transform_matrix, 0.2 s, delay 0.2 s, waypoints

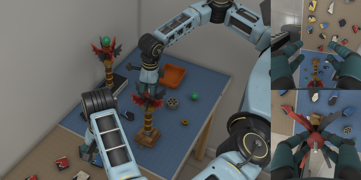R 465 -52 277, 0 0 -100, 26 -97 0, 24, tips 19 -20 130, 19 19 130, -19 20 130, -19 -20 131. L 403 330 370, 0 0 -100, 99 15 0, 56, tips 18 36 131, 19 -36 131, -19 -36 131, -19 36 131. Base. Camera 75 723 1107, 37 -63 -68, -87 -50 0
right matrix: 0.966 0.259 -0.001 0.465 0.259 -0.966 0.001 -0.052 0.000 -0.001 -1.000 0.277; gripper: 0.024; thumb: 0.019 -0.020 0.130; index: 0.019 0.019 0.130; middle: -0.019 0.020 0.130; ring: -0.019 -0.020 0.131
left matrix: -0.151 0.988 0.000 0.403 0.988 0.151 -0.003 0.330 -0.003 0.000 -1.000 0.370; gripper: 0.056; thumb: 0.018 0.036 0.131; index: 0.019 -0.036 0.131; middle: -0.019 -0.036 0.131; ring: -0.019 0.036 0.131
base: 0.000 0.000 0.000

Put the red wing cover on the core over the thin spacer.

right matrix: 0.966 0.259 0.000 0.464 0.259 -0.966 0.002 -0.052 0.001 -0.002 -1.000 0.275; gripper: 0.020; thumb: 0.019 -0.019 0.130; index: 0.019 0.017 0.130; middle: -0.019 0.017 0.130; ring: -0.019 -0.017 0.130
left matrix: -0.151 0.988 -0.003 0.403 0.988 0.151 -0.001 0.329 -0.001 -0.003 -1.000 0.371; thumb: 0.018 0.037 0.131; index: 0.019 -0.037 0.131; middle: -0.019 -0.035 0.131; ring: -0.019 0.035 0.131
